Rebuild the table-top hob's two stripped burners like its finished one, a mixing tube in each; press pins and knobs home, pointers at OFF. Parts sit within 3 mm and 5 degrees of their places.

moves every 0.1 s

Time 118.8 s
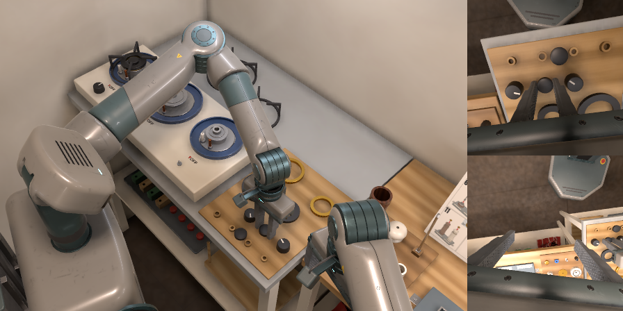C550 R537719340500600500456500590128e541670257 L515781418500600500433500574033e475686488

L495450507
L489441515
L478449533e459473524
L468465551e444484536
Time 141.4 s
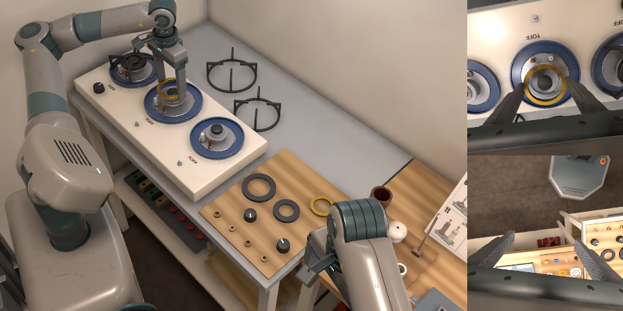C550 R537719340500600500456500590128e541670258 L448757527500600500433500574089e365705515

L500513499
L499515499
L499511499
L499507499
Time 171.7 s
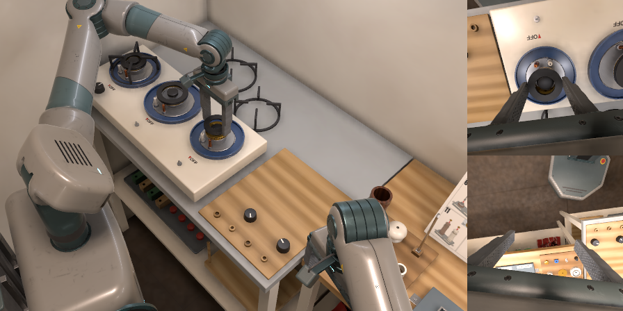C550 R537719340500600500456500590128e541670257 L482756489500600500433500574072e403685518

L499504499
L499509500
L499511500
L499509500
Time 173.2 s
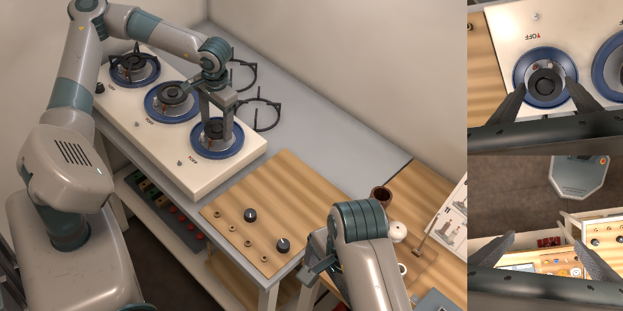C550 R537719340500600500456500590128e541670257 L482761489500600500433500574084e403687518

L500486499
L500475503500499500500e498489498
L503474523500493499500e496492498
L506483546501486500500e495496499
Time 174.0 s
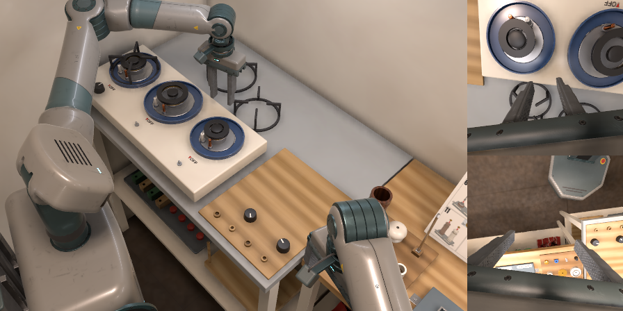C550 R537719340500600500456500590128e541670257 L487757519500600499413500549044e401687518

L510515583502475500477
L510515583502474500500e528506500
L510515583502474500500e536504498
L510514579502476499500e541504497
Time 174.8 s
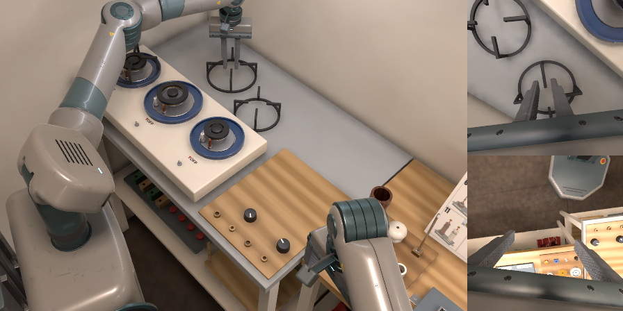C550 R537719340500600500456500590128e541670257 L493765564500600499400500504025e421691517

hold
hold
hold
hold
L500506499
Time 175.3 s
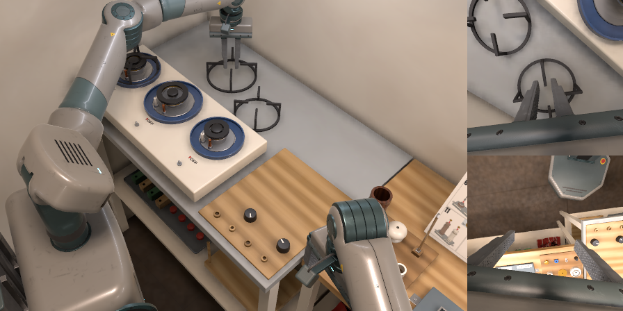C550 R537719340500600500456500590128e541670257 L493766565500600500400500504025e422691517

L500513499
L499518499
L499517500
L499511499
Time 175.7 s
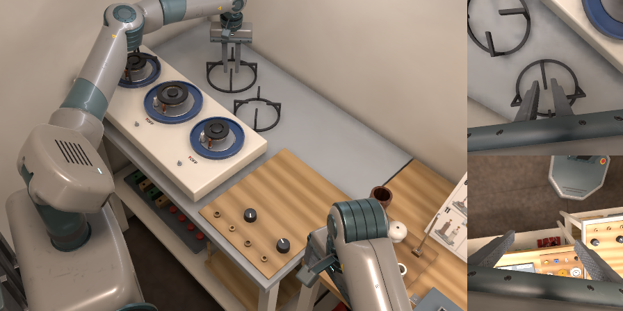C550 R537719340500600500456500590128e541670257 L493771565500600500400500504025e422694518

L499505499
hold
hold
L500498499500500500475
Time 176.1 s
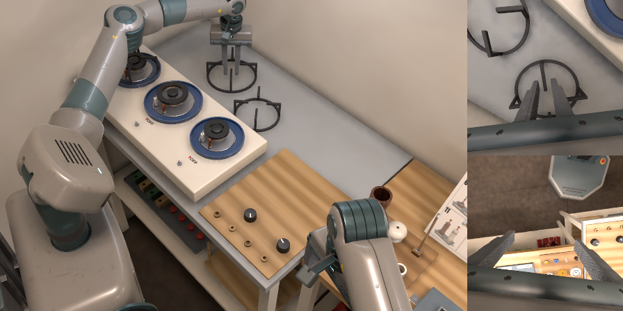C550 R537719340500600500456500590128e541670257 L493772565500600500400500504025e422695518

hold
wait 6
L499498498
hold
hold
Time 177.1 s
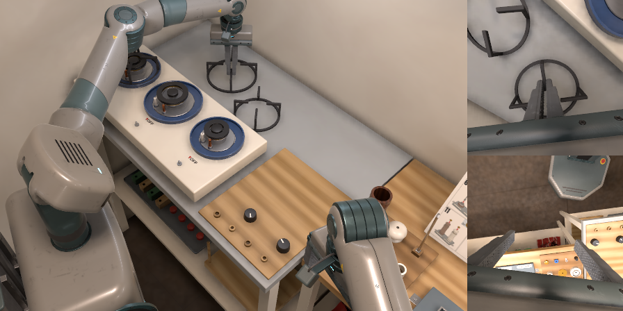C550 R537719340500600500456500590128e541670257 L493772565500600500400500504006e422695518

hold
L499485499
L499470499
L499448498
L496434494
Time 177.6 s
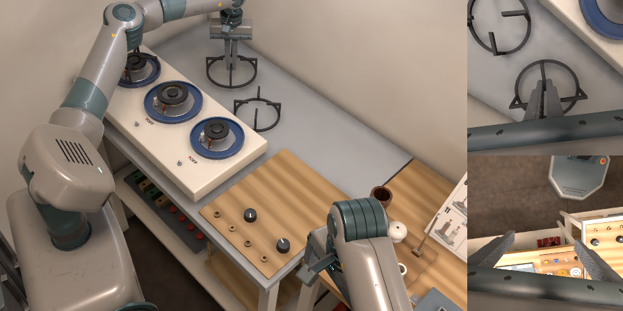C550 R537719341500600500456500590128e541670257 L493765565500600499400500504006e422692517

L486431483
L473440470e461475500
L459458457e441484502
L450474448e432498503
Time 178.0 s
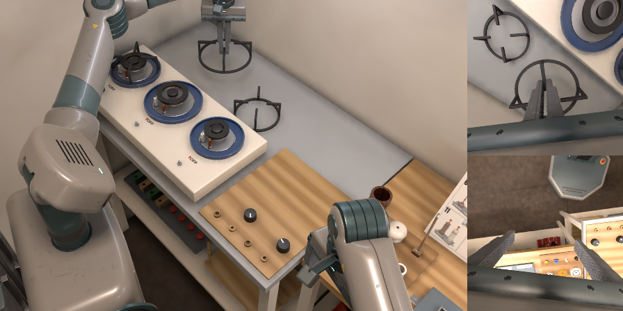C550 R537719340500600500456500590128e541670257 L486745557500600500400500504006e410683517

L445486444e431509502
L445490442e432516499
L445491441499501500500e438521497
L445491440e443524495
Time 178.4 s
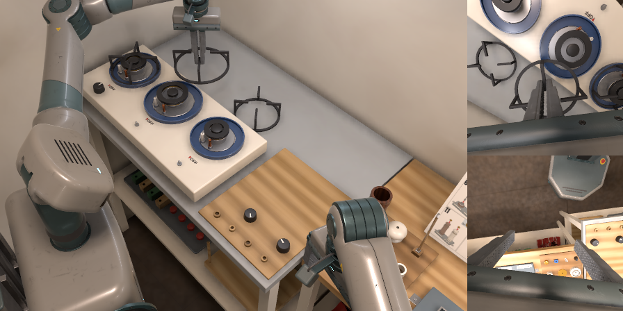C550 R537719341500600500456500590128e541670257 L467741538500600501400500504006e385688517

L446493441
L449496445
L462506459
L476515474
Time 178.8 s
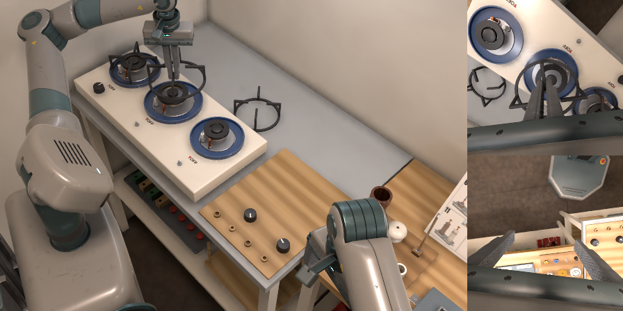C550 R537719340500600500456500590128e541670257 L450740520501600500400501505006e369698515

L489515487
hold
L498502497
hold
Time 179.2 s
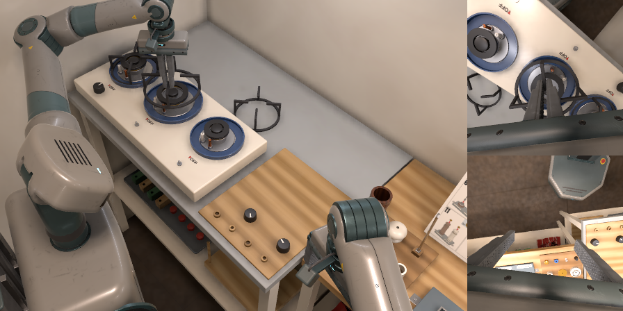C550 R537719341500600500456500590128e541670258 L448744517500600499400500505006e366701515

L499498498501500500500
hold
hold
hold
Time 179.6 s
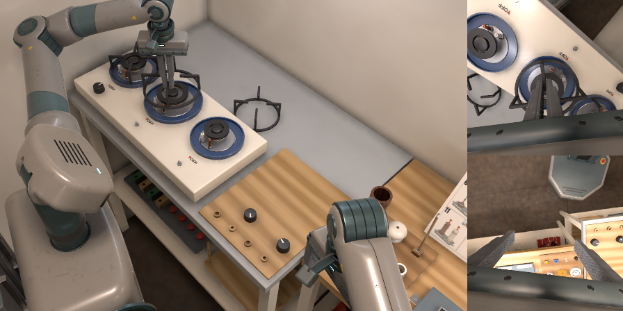C550 R537719340500600500456500590128e541670258 L448744517500600500400500505006e366701515

hold
L499508499
L499518499
L498526500
L499525500
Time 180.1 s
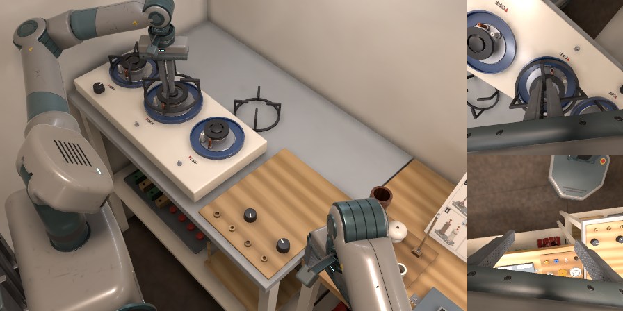C550 R537719340500600500456500590128e541670258 L447749517500600500400500505006e365703514

L499519499
L500512499
L500507499
L500505499
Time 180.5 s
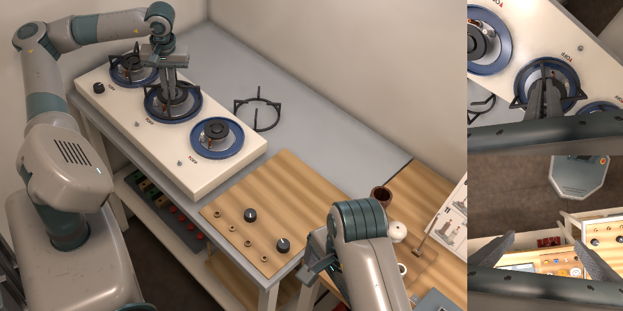C550 R537719340500600500456500590128e541670257 L447756518500600500400500505006e364705514

L499505498
L499505498
hold
hold
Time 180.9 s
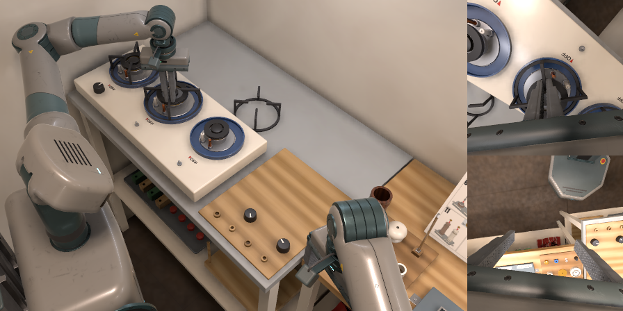C550 R537719340500600500456500590128e541670258 L447758517500600500400500505006e364705514

hold
L499500499500500500512
hold
hold
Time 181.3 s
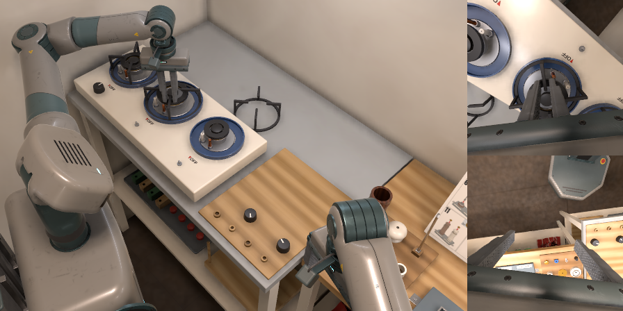C550 R537719340500600500456500590128e541670258 L447758517500600500400500505018e364706514

hold
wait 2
L500487499
L502475499
L515465501
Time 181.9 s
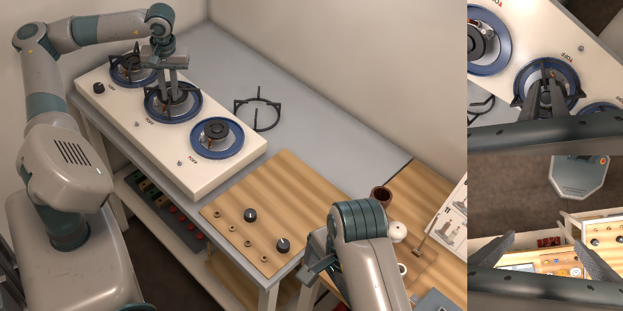C550 R537719340500600500456500590128e541670258 L447755517500600500400500505018e364705514

L531466502500501500500e534467508
L552480504e548456509
L567497505501502500500e562457509
L575509506501502500500e570460506
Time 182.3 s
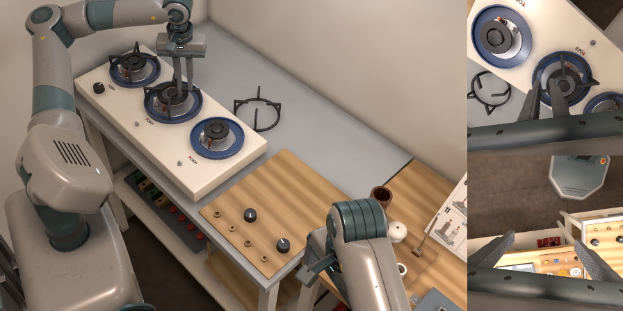C550 R537719340500600500456500590128e541670258 L462747519500600500400500506018e379692517

L578514506501502499507
L578515506500502499500
L579515506
L579515506500502499500
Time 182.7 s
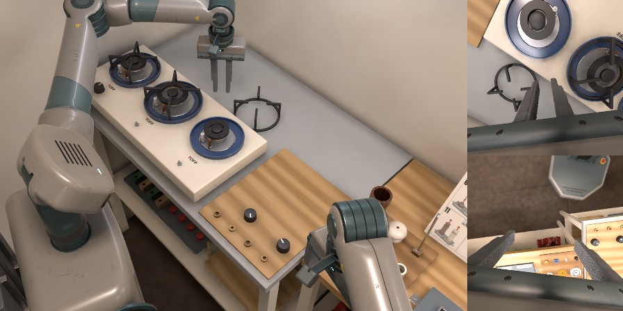C550 R537719340500600500456500590128e541670258 L489752521499600499400499508025e405683517

L579516506501502499500e582495488
L578517506e581501484
L572518506501502498500e576507482
L553523504e557511485
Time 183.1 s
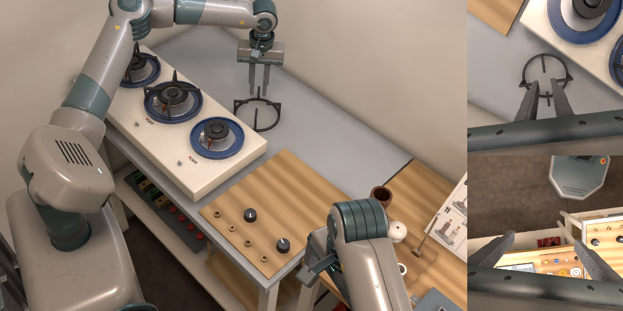C550 R537719340500600500456500590128e541670257 L516758524499600499401499510025e432682513

L532526502e536515491
L513520501
hold
hold
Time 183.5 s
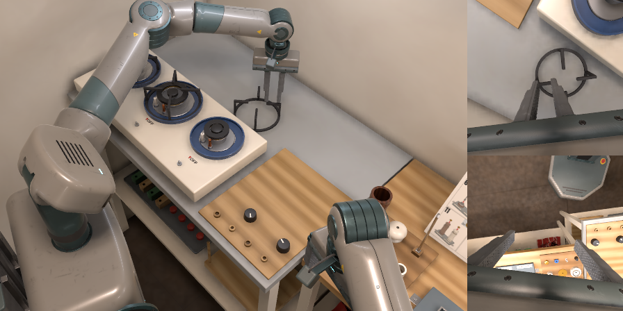C550 R537719340500600500456500590128e541670257 L524765524500600500401500511025e441686510

hold
hold
hold
hold
L499499500
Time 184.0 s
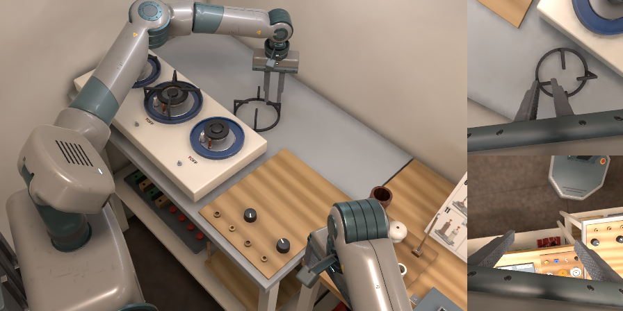C550 R537719340500600500456500590128e541670257 L524765524500600500401500511025e441686510

L499500500
hold
hold
L499499500
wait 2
L486498492
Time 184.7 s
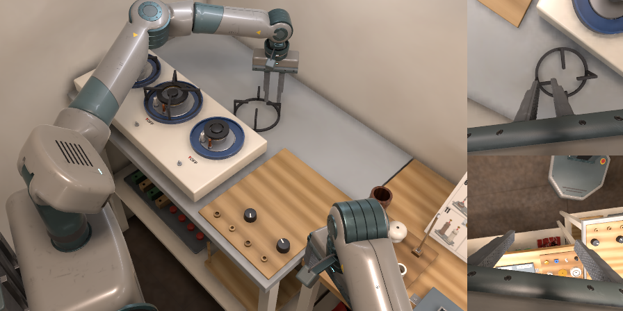C550 R537719340500600500456500590128e541670257 L524765525500600500401500511025e441686510

L474498484
L465498480
L465499480
L476499486
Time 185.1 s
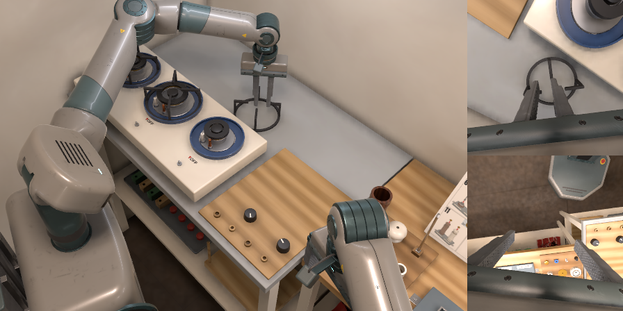C550 R537719340500600500456500590128e541670257 L515765519501600500401501511025e430685514

hold
L496499497
hold
hold
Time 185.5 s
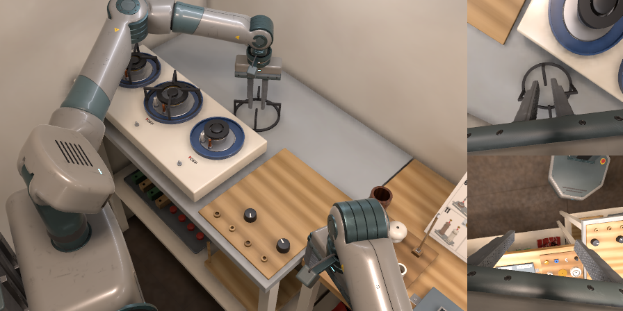C550 R537719340500600500456500590128e541670257 L512766518500600500401500511025e427685515

L499498499
hold
hold
hold
L499507499
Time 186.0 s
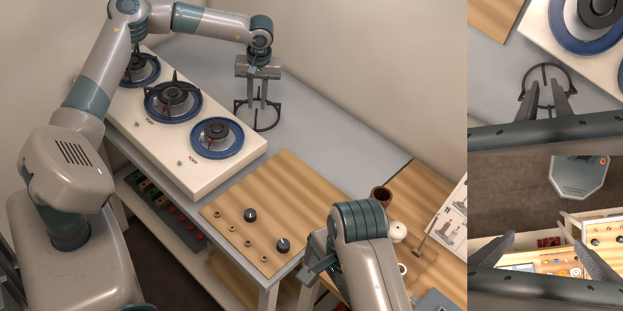C550 R537719340500600500456500590128e541670257 L512765517500600500401500511025e427685515

L499514499
L499519499e507506500
L499518499
L499512499
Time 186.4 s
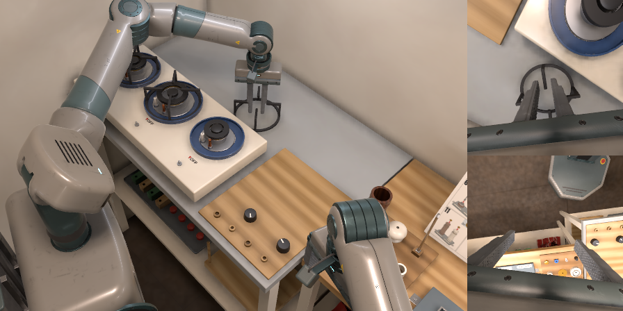C550 R537719340500600500456500590128e541670257 L512771517500600500401500511025e428686515

hold
hold
hold
L500499499500500500475
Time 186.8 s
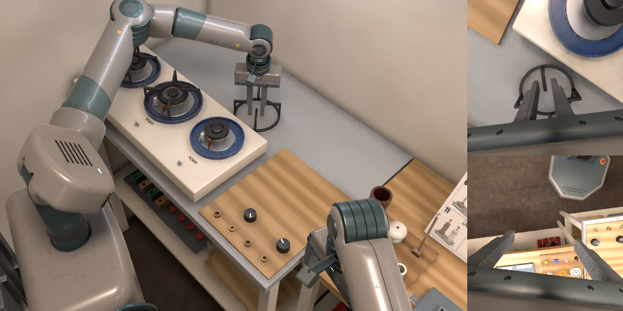C550 R537719340500600500456500590128e541670257 L512772517500600500401500511025e428687515

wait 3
L499499500
hold
hold
L499486500
L499472499
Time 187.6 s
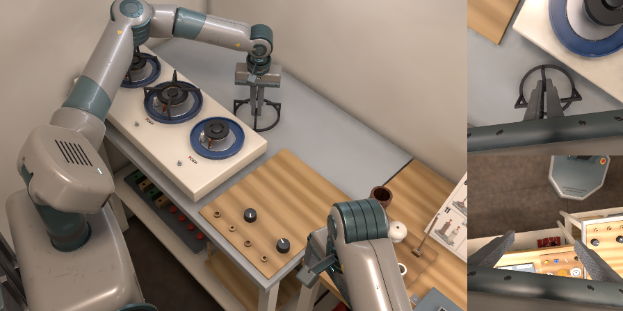C550 R537719340500600500456500590128e541670257 L512772517500600500401500511006e428687515

L499451499
L497437495
L489433485e490471494
L479439472501499500500e482473496
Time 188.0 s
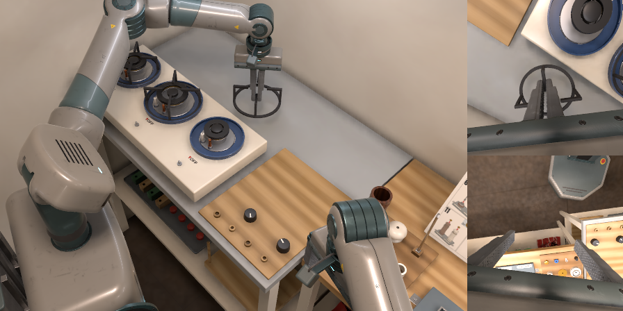C550 R537719340500600500456500590128e541670257 L511754516500600499401500511006e425680514

L467455458501498500500e472479499
L458471448500498500500e468486501
L453483442500497501500e467491502
L452488440e471493501
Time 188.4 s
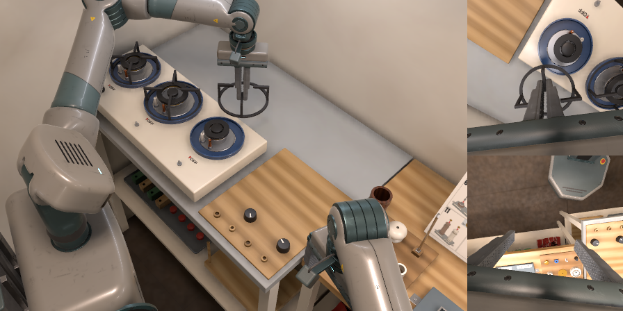C550 R537719340500600500456500590128e541670257 L499742500501600501400501508006e414674514

L453491441499497501500e474496501
L456495445e478497500
L467505458499498500500e486501501
L479514474e493505502
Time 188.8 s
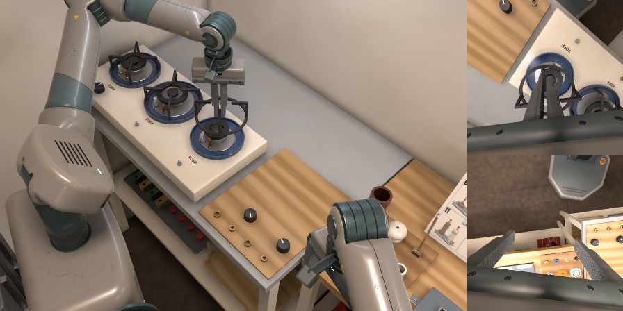C550 R537719340500600500456500590128e541670257 L484740482500600500400500506006e405673514

L490514487
hold
hold
L499499499
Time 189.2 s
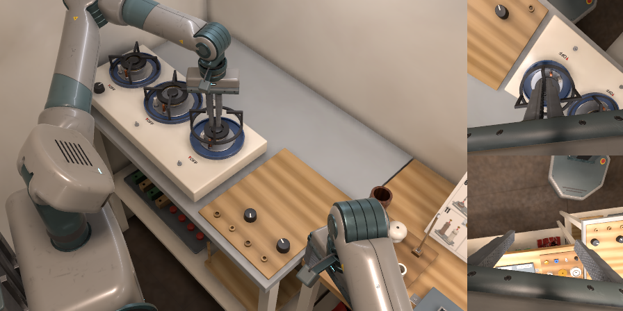C550 R537719340500600500456500590128e541670257 L482744479500600499400500505006e404674515

L499499499501500500500
hold
hold
L499498499
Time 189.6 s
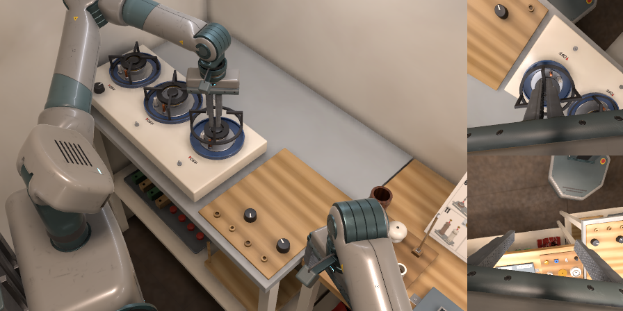C550 R537719340500600500456500590128e541670257 L482744479500600500400500505006e405674515

hold
hold
L499509499
L499519500
L499526500
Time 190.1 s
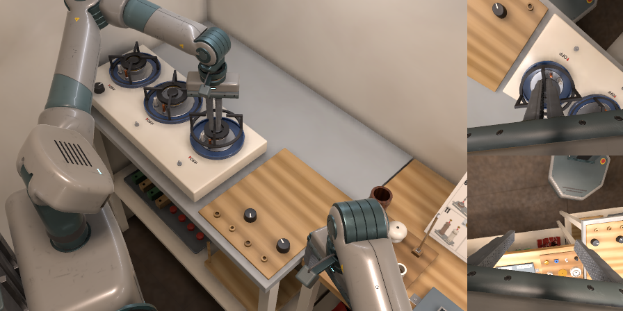C550 R537719340500600500456500590128e541670257 L482748479500600500400500505006e405675515

L500525500
L500519500
L499512499
L499507499e503500500
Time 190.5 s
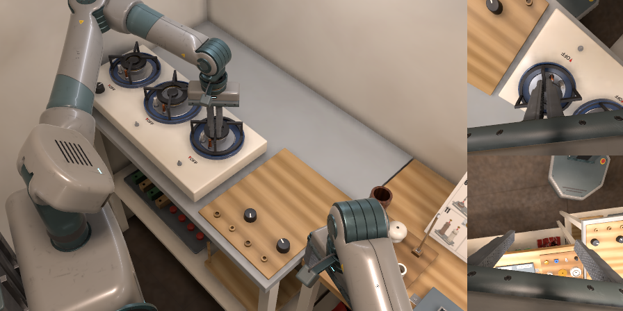C550 R537719340500600500456500590128e541670257 L482755479500600500400500505006e406679516

L499506499
L499505499
L499505499
L500503499
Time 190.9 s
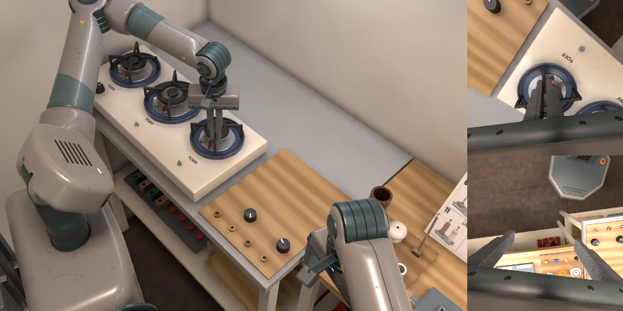C550 R537719340500600500456500590128e541670257 L482758479500600500400500505006e406679516

hold
hold
L499501500500500500512
hold
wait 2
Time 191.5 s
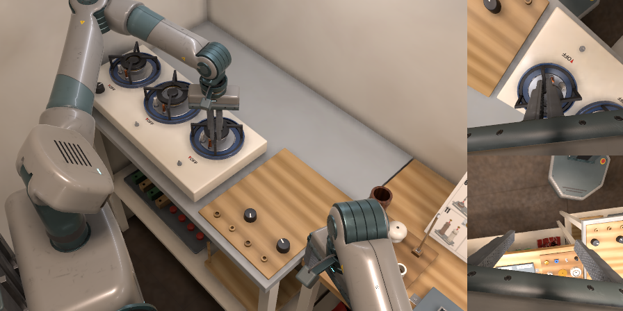C550 R537719340500600500456500590128e541670257 L482758479500600500400500505007e406679516

hold
hold
L499499499
hold
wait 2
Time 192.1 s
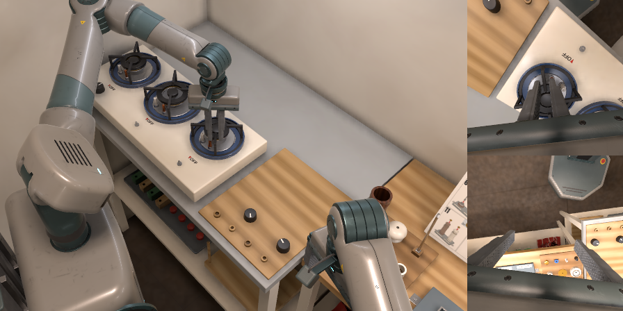C550 R537719340500600500456500590128e541670257 L482758479500600500400500505018e406679516

L499486499
L501473497
L509467484500497500500e515479492
L518473467500494500500e532473488
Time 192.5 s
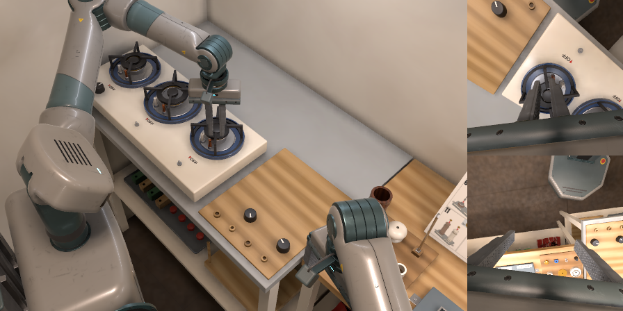C550 R537719340500600500456500590128e541670257 L483750477500600500400500503018e407677516

L529490449500491500500e553471483
L536508438500490500530e570476478
L540520432500489500500e580481473
L541524429500488500500e583487468
